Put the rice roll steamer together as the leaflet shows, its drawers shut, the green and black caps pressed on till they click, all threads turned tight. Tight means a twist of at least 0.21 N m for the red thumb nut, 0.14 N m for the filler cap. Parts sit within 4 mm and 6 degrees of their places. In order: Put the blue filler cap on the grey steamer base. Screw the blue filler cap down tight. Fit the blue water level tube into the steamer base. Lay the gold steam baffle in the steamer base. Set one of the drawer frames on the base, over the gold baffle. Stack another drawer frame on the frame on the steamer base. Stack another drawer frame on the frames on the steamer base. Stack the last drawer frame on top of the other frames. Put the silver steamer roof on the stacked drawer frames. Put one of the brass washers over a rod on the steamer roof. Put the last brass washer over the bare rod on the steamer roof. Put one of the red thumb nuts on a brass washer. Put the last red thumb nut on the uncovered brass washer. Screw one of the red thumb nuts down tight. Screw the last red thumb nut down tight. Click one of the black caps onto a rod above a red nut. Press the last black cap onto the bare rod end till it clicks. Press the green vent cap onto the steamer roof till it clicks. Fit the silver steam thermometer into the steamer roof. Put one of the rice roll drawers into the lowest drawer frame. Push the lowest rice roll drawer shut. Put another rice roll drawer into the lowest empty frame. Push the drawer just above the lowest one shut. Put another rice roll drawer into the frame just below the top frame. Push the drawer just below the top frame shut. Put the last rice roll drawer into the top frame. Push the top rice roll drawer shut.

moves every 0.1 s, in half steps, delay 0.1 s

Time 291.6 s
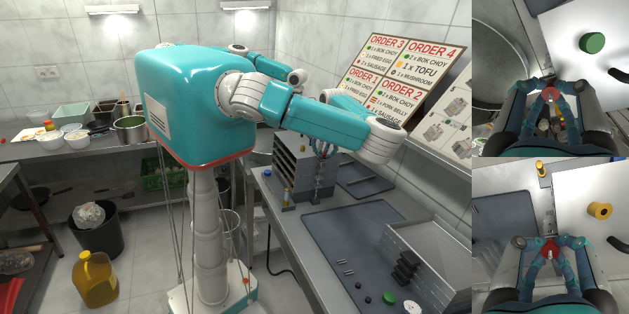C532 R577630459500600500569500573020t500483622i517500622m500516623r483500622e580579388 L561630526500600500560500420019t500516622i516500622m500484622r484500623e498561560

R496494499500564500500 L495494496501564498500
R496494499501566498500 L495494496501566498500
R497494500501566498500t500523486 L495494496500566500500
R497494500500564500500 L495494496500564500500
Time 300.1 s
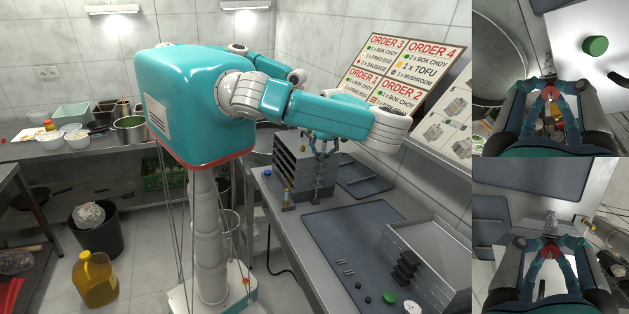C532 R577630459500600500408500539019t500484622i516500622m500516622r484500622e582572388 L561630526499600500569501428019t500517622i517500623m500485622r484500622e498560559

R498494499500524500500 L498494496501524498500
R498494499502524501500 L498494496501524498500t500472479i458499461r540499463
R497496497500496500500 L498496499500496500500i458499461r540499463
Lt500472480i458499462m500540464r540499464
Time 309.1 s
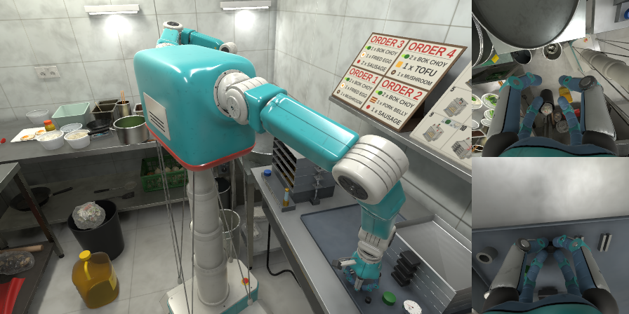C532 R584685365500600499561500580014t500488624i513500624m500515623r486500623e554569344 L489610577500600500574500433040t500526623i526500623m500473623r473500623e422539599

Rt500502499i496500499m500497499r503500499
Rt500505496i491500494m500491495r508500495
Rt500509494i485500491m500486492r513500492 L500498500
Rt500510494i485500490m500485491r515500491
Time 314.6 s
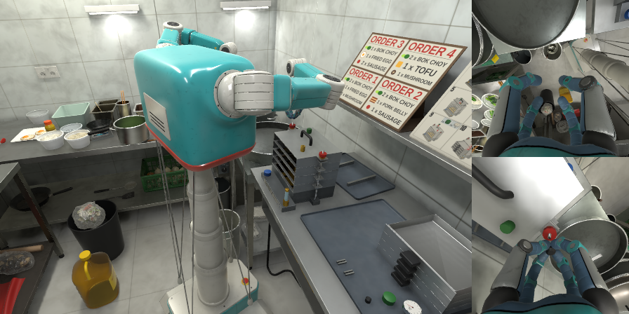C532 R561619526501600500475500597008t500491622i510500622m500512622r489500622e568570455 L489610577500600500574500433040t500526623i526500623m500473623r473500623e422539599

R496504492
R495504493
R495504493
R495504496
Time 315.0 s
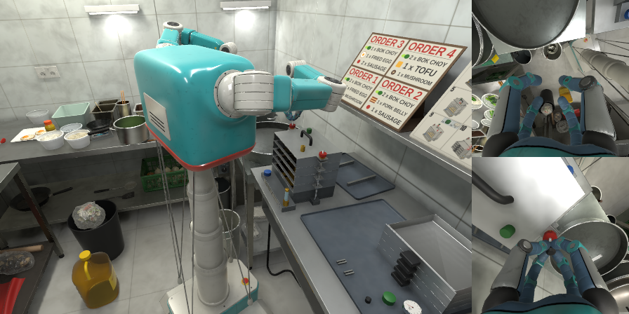C532 R561621525501600500475500597007t500491622i510500622m500512622r489500622e569571454 L490610577500600500574500433040t500526623i526500623m500473623r473500623e422539599

R498506499
R498508499
R498506499
R497506500
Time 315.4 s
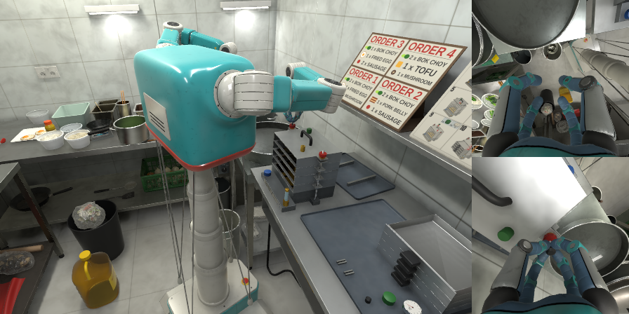C532 R560623525501600500475500597007t500491622i510500622m500512622r489500622e569572453 L489610577500600500574500433040t500526623i526500623m500473623r473500623e422539599

R498506499
R498508499
R500510497
R500512497
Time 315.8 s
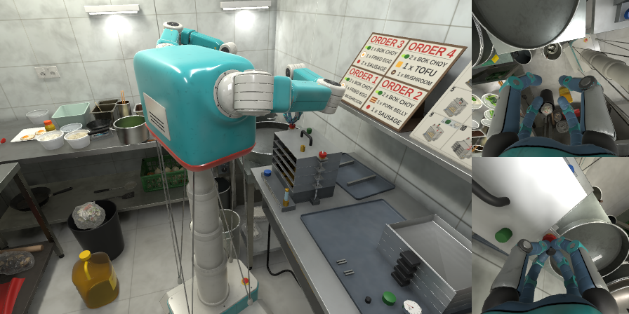C532 R560624525501600500475500597007t500491622i510500622m500512622r489500621e569573453 L489610577500600500574500433040t500526623i526500623m500473623r473500623e422539599

R500516497
R500520497
R500498500500500500500t500527478i461500460r537500465
R500498500499500502500t500528477r537500465
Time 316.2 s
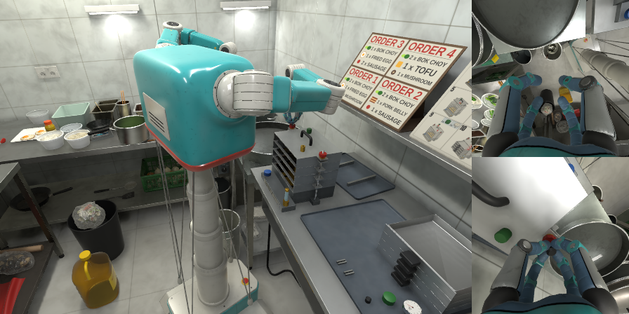C532 R560624525501600501475500597007t500491621i510500622m500512622r489500621e569573453 L489610577500600500574500433040t500526623i526500623m500473623r473500623e422539599

R500500500
hold
hold
hold
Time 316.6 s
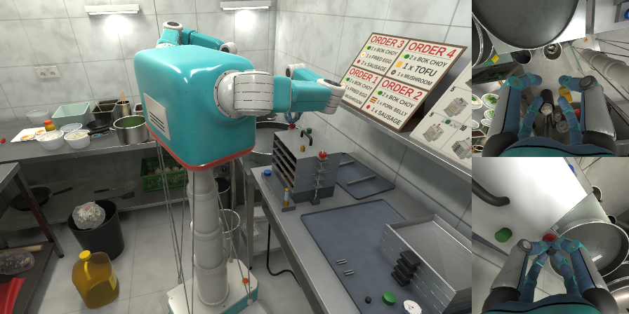C532 R560624525501600500475500597007t500491621i510500622m500512622r489500621e569573454 L489610577500600500574500433040t500526623i526500623m500473623r473500623e422539599

R500498497
R498496496
Rt500526479i463500464m500463466r536500467
R498496499t500521485i468500474m500469476r530500477
Rt500521486i469500475m500470477r529500478
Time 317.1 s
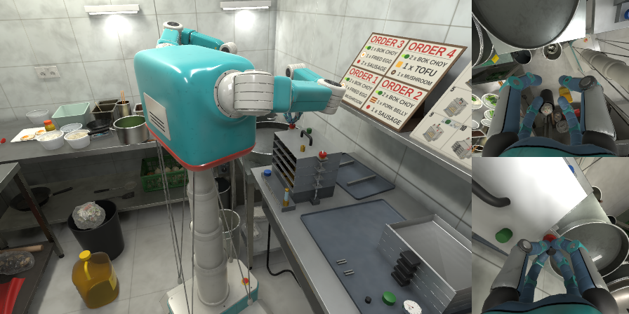C532 R560624525501600500475500597007t500491621i510500622m500512622r489500621e569573453 L490610577500600500574500433040t500526623i526500623m500473623r473500623e422539599

hold
Rt500521485r530500477
R498500499
R498502499
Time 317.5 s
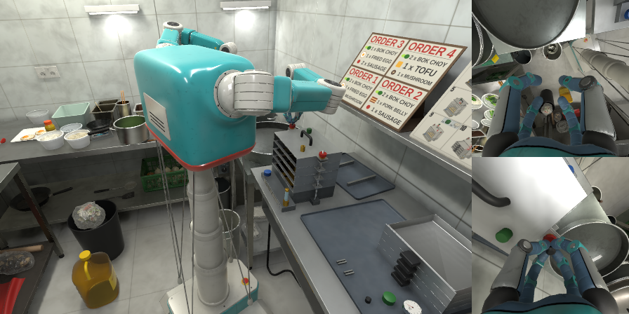C532 R560624525501600500475500597008t500491622i510500623m500512622r489500622e569573453 L489610577500600500574500433040t500526623i526500623m500473623r473500623e422539599

R498506499
Rt500524482i466500471m500467473r533500472
Rt500527479i463500466m500464468r536500467
Rt500529475i461500460m500462463r538500462
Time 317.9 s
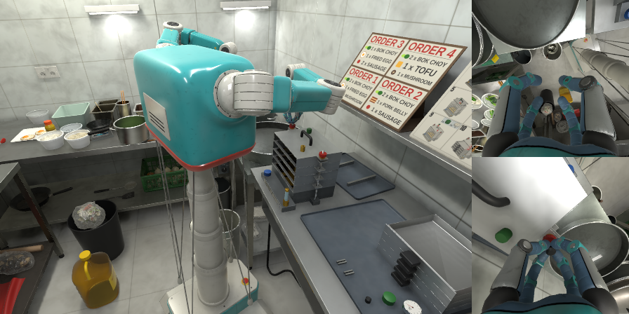C532 R560624525501600501475500597008t500491622i510500623m500512622r489500622e569573453 L489610577500600500574500433040t500526623i526500623m500473623r473500623e422539599

R498504499
R498502499i461500461r538500463
Rt500528476
R497500500
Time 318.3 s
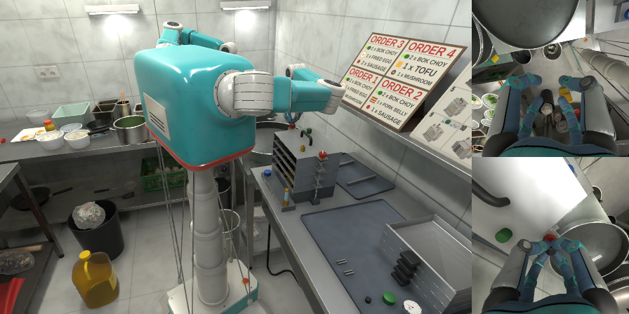C532 R560624525501600500475500597007t500491622i510500622m500512622r489500621e569573453 L489610577500600500574500433040t500526623i526500623m500473623r473500623e422539599

R500498500
hold
R500498497
Rt500524482i465500470m500466472r534500471
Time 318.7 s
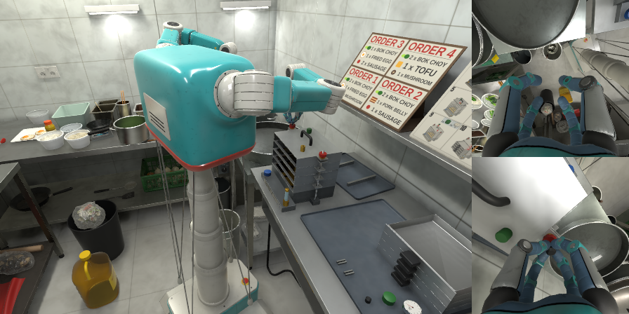C532 R560624525501600500475500597007t500491622i510500622m500512622r489500621e569573453 L489610577500600500574500433040t500526623i526500623m500473623r473500623e422539599

R498500496t500521485i469500476m500470478r530500477
R498502496
R500504497t500522484i467500473m500468475r531500475
Rt500525481i464500468m500465470r534500470
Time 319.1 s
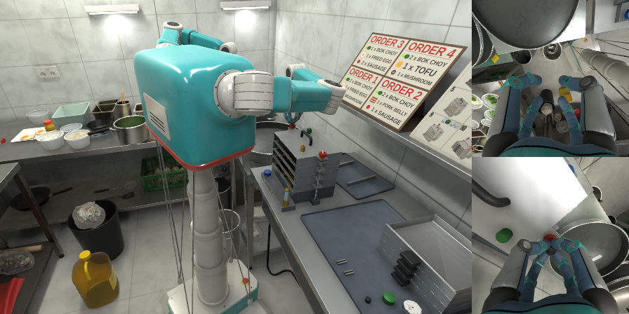C532 R560624525501600501475500597008t500491622i510500623m500512622r489500621e569573453 L489610577500600500574500433040t500526623i526500623m500473623r473500623e422539599

R498504496t500527478i462500463m500463466r537500465
R497502495t500528476i461500460m500461463r538500462
hold
R497500497
